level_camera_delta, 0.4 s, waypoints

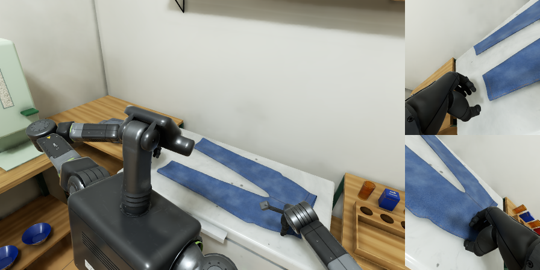R 343 704 552, 2 100 5, 40 -6 92, 33, tips 15 22 124, 21 71 126, 4 71 125, -12 71 122, -28 73 109. L -179 648 843, 3 100 7, -43 7 -90, 33, tips 14 -23 124, 21 -70 125, 4 -70 125, -12 -71 122, -28 -73 109. Base. Camera 1577, 3 52 85, 100 -7 0

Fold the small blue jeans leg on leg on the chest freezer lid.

R501500499500501500501t499501501i500500500m500500500r500500500l500500500 L497505500497498497500t500500500i500500500m500500500r500500500l500500500 B500500500
